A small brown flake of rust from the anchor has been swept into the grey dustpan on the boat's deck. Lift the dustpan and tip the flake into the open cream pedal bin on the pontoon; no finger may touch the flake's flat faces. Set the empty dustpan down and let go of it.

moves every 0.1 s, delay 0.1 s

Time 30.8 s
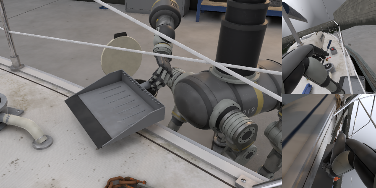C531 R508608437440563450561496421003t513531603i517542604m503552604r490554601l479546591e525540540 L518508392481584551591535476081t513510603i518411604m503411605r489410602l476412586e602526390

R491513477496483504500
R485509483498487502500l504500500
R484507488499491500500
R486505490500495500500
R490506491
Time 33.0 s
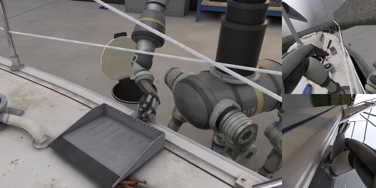C531 R499621421452558434579495439007t515529604i517544604m503553604r490554601l478545591e521535509 L518508392481584551591535476081t513510603i518411604m503411605r489410602l476412586e602526390

R501499501t499500500i500501500m500501500r500502500l500502500
R500498500t498498500i500503500m500503500r500504500l501503500
R501498501t497493500i500511500m500507500r500508501l500509501
R501498501t497487500i500517501m500510501r500511501l500515501
R501497502t497483500i500518501m500512501r500512501l499517501
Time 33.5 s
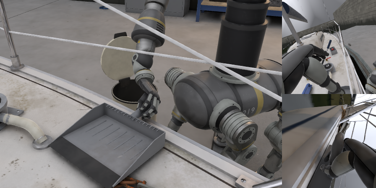C531 R499621422452558434579496439018t514524604i517551604m503559604r490560601l478551592e520536511 L518508392481584551591535476081t513510603i518411604m503411605r489410602l476412586e602526390

R501496502t499485500i500515501m500512501r500513501l499513500
R502496503t500489500i500512500m500512500r500512500l500514499
R505493505t500491500i500511500m500512500r500511500l500513498
R507491509t500490501i500511500m500511500r500511500l500512497
R511487514t500489500i500510500m500511500r500511500l500510497
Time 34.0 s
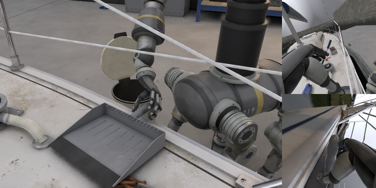C531 R501618424452558434579496439059t512504604i517574605m503578606r490580602l477575591e517536520 L518508392481584551591535476081t513510603i518411604m503411605r489410602l476412586e602526390

R515485518t500489499i500511499m500510499r500508500l500509496
R519484522t500491498r500505500l499508496
R522484525t500494499m500503500
R525485530i500503499
R527485532
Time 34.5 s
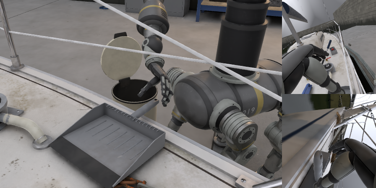C531 R510610435452558434579496439080t512489603i518587605m503589605r490590602l476588586e516536541 L518508392481584551591535476081t513510603i518411604m503411605r489410602l476412586e602526390

R525488530i500502500
R522491526
R517494520
R513496514
R506498508
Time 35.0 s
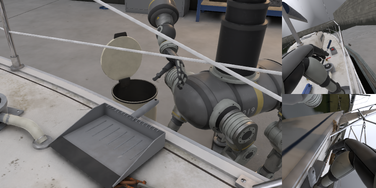C531 R522605449452558434579496439080t512489603i518589604m503589605r490590602l476588586e521535556 L518508392481584551591535476081t513510603i518411604m503411605r489410602l476412586e602526390

R502500503
hold
hold
hold
hold
